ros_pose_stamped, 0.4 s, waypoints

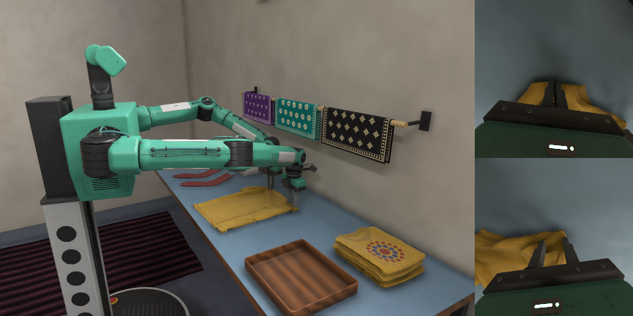R 760 -48 34, 0 1 -100, 25 -97 -1, 35. L 730 164 25, 0 0 -100, 57 -82 0, 3. Base. Camera 278 -1190 637, 20 93 -31, 98 -22 -3
right_pose: {position: {x: 0.7602, y: -0.0485, z: 0.0338}, orientation: {x: -0.992, y: -0.126, z: -0.001, w: 0.007}}
right_gripper: {position: 0.0350}
left_pose: {position: {x: 0.7297, y: 0.1639, z: 0.0246}, orientation: {x: 0.955, y: 0.296, z: 0.001, w: 0.002}}
left_gripper: {position: 0.0031}
base: {forward: 0.0000, left: 0.0000, turn_left: 0.000}

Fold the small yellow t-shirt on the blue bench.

right_pose: {position: {x: 0.7610, y: -0.0482, z: 0.0217}, orientation: {x: -0.992, y: -0.126, z: -0.002, w: 0.007}}
left_pose: {position: {x: 0.7299, y: 0.1642, z: 0.0246}, orientation: {x: 0.956, y: 0.293, z: 0.001, w: 0.001}}
left_gripper: {position: 0.0005}
base: {forward: 0.0003, left: 0.0002, turn_left: 0.000}
